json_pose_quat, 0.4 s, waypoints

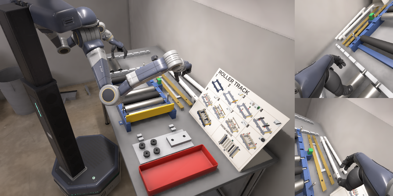R 362 -552 232, 25 5 -97, 95 17 25, 30, tips 15 24 124, 24 69 126, 6 69 125, -10 40 65, -21 39 59. L 487 38 122, -6 -1 -100, -72 70 4, 63, tips 15 -8 124, 24 -86 125, 6 -86 125, -10 -40 66, -21 -40 59. Base. Camera -445 -994 794, 61 50 -61, 63 -78 -1
{"right": {"position": [0.362, -0.552, 0.232], "rotation": [0.079, 0.635, 0.762, 0.098], "gripper": 0.030, "thumb": [0.015, 0.024, 0.124], "index": [0.024, 0.069, 0.126], "middle": [0.006, 0.069, 0.125], "ring": [-0.010, 0.040, 0.065], "little": [-0.021, 0.039, 0.059]}, "left": {"position": [0.487, 0.038, 0.122], "rotation": [0.031, 0.389, -0.921, -0.010], "gripper": 0.063, "thumb": [0.015, -0.008, 0.124], "index": [0.024, -0.086, 0.125], "middle": [0.006, -0.086, 0.125], "ring": [-0.010, -0.040, 0.066], "little": [-0.021, -0.040, 0.059]}, "base": [0.000, 0.000, 0.000]}

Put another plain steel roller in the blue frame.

{"right": {"rotation": [0.080, 0.634, 0.763, 0.097], "little": [-0.021, 0.040, 0.058]}, "left": {"position": [0.519, 0.097, 0.097], "rotation": [0.025, 0.493, -0.868, -0.047], "thumb": [0.015, -0.007, 0.124]}}
